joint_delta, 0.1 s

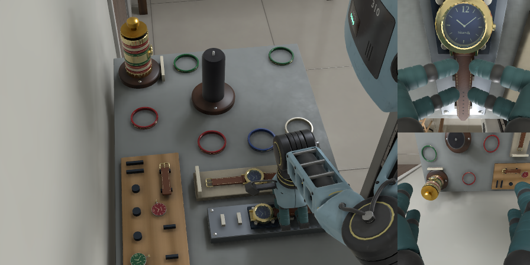R joints -55 142 84 91 -62 105 145, 451 -160 418, 0 0 -100, 0 100 0, 112, tips 19 -66 131, 19 66 131, -19 66 131, -19 -66 131. L joints 86 59 -125 136 -119 66 -7, 272 192 28, -5 0 -100, 0 -100 0, 9, tips 19 13 108, 19 -13 109, -19 -12 109, -19 12 109. Torso joints 767. Base. Camera 508 799 1057, -5 -64 -77, -99 10 -2

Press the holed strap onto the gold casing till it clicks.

R499502500497500500499500 L494487504473535495482491t500481481i500526467m500526466r500474468 B500500500
